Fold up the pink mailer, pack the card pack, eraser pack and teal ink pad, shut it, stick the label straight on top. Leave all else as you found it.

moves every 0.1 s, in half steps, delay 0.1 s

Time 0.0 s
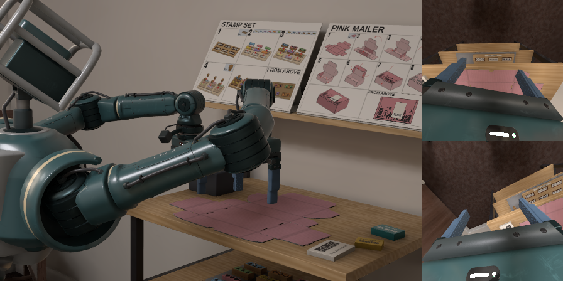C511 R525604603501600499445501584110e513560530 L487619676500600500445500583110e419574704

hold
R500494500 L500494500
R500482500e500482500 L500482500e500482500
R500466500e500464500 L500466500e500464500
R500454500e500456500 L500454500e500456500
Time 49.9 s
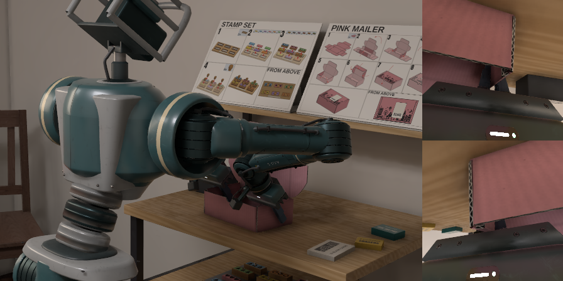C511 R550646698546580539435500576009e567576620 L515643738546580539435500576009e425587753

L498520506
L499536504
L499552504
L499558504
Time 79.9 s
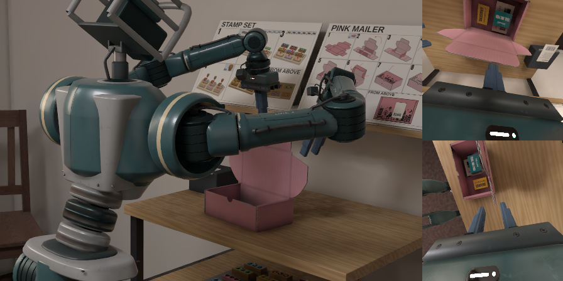C511 R566599693474591531576500565034e570560603 L538582731513598512436500577000e460550736

L488524491503500497500
L479514484506500493500
L471512478506500491500
L462522471509500488500
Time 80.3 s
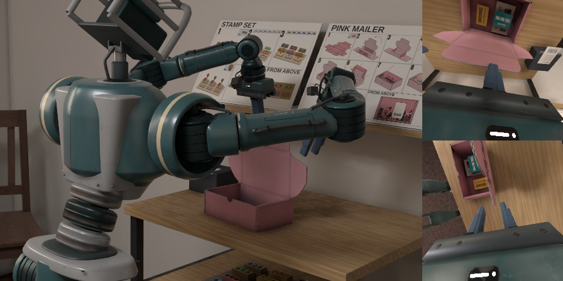C511 R566599693474591531576500565034e570560603 L534585727519597515436500577000e455552740

L457532468512500485500
L457550466514500485500
L462568471514500487500e467522522
L472582480511500488500
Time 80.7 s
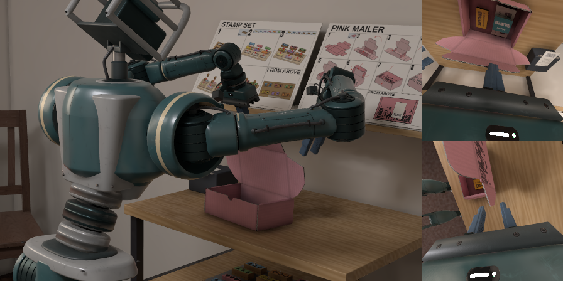C511 R566599693474591531576500565034e570560603 L525592720531592526436500577000e447555746

L484574490509500488500
R499498502 L494566498506500493500
L504560507502498499500
L513554514
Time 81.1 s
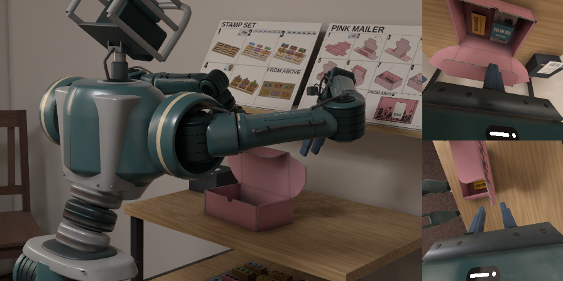C511 R566599693474591531576500565034e570560603 L523606719536588530436500577000e445562748

L511536513500502500520
L485490496501516498500
L456448486502530494500
L451446506502542492500e414484529
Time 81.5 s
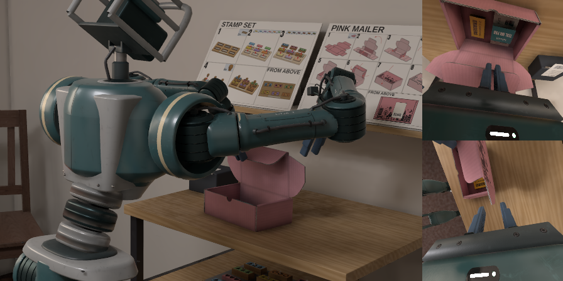C511 R566599694474591531576500565034e570560604 L520604718541587526445501583016e439563750

L460470535500550492500e395504528
L468484552500554492500e386516524
L469488556500554492500
L467486555503554490500
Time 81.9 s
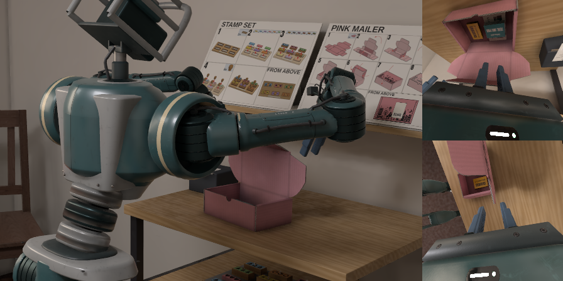C511 R566599694474591531576500565034e570560603 L512600728553584508481503598020e416565755

L469488556503556490514
L475492555503556490500
L481498557503554490500
L491508558503554490500
